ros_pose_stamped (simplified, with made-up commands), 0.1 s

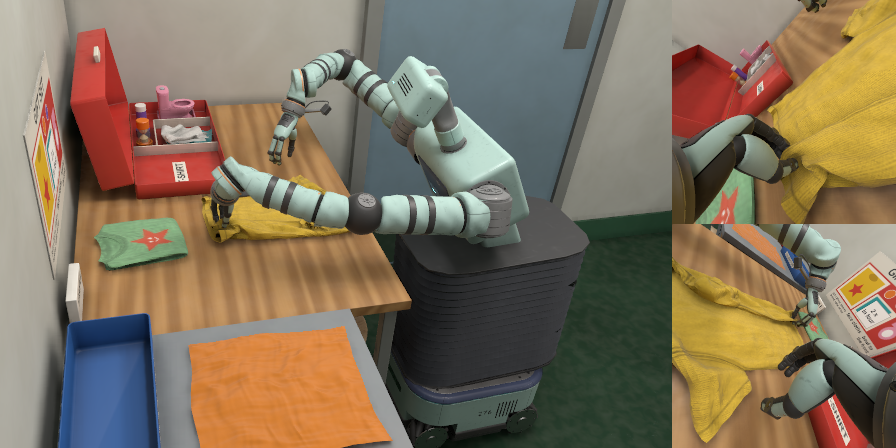R 562 -185 870, 0 0 -100, 75 66 0, 42, tips 12 12 104, 18 66 105, 3 67 105. L 752 12 809, 0 0 -100, -24 97 0, 4, tips 13 -32 103, 18 -48 105, 4 -50 104. Base. Camera 917 1317 1671, -27 -79 -55, -96 28 7
right_pose: {position: {x: 0.5617, y: -0.1853, z: 0.8701}, orientation: {x: 0.411, y: 0.912, z: -0.002, w: 0.000}}
right_gripper: {position: 0.0416}
right_thumb: {thumb_x: 0.0123, thumb_y: 0.0121, thumb_z: 0.1044}
right_index: {index_x: 0.0180, index_y: 0.0660, index_z: 0.1052}
right_middle: {middle_x: 0.0033, middle_y: 0.0666, middle_z: 0.1053}
left_pose: {position: {x: 0.7524, y: 0.0117, z: 0.8095}, orientation: {x: -0.119, y: 0.993, z: 0.000, w: 0.001}}
left_gripper: {position: 0.0040}
left_thumb: {thumb_x: 0.0132, thumb_y: -0.0324, thumb_z: 0.1030}
left_index: {index_x: 0.0175, index_y: -0.0479, index_z: 0.1046}
left_middle: {middle_x: 0.0038, middle_y: -0.0501, middle_z: 0.1043}
base: {forward: 0.0000, left: 0.0000, turn_left: 0.000}

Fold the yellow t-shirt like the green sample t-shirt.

right_gripper: {position: 0.0417}
right_thumb: {thumb_x: 0.0125, thumb_y: 0.0126, thumb_z: 0.1044}
right_index: {index_x: 0.0179, index_y: 0.0655, index_z: 0.1053}
right_middle: {middle_x: 0.0034, middle_y: 0.0662, middle_z: 0.1053}
left_pose: {position: {x: 0.7516, y: 0.0071, z: 0.8097}, orientation: {x: -0.120, y: 0.993, z: -0.001, w: 0.002}}
left_gripper: {position: 0.0238}
left_thumb: {thumb_x: 0.0125, thumb_y: -0.0226, thumb_z: 0.1047}
left_index: {index_x: 0.0176, index_y: -0.0557, index_z: 0.1053}
left_middle: {middle_x: 0.0037, middle_y: -0.0557, middle_z: 0.1049}
base: {forward: 0.0000, left: -0.0001, turn_left: 0.000}
